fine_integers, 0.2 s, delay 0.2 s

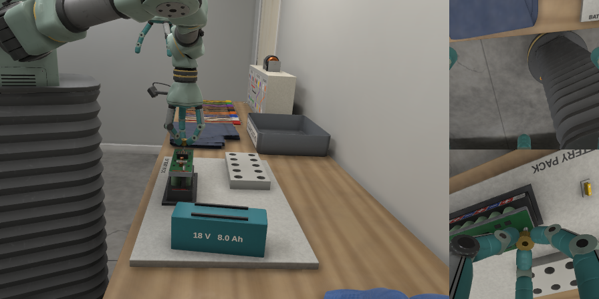R 381 -266 126, 0 0 -100, 96 27 0, 15, tips 0 -15 146, 14 8 146, -13 8 146. L 440 103 330, 0 0 -100, 0 -100 0, 142, tips 0 82 147, 71 -41 147, -71 -41 147. Base. Camera 60 -1074 379, 46 83 -30, 88 -47 6
38131,-26636,12632,-18968,-25031,48,1486,0,-1455,14613,1436,805,14569,-1320,767,14586,44047,10347,33034,-31416,-13,39,14210,0,8201,14657,7109,-4104,14653,-7110,-4104,14653,0,0,0

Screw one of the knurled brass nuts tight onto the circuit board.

38168,-26491,12048,-18977,-25023,39,20,0,-657,14301,431,143,13985,-339,327,14086,44043,10315,33041,-31421,-12,42,14210,0,8202,14656,7110,-4105,14652,-7110,-4104,14653,4,6,2
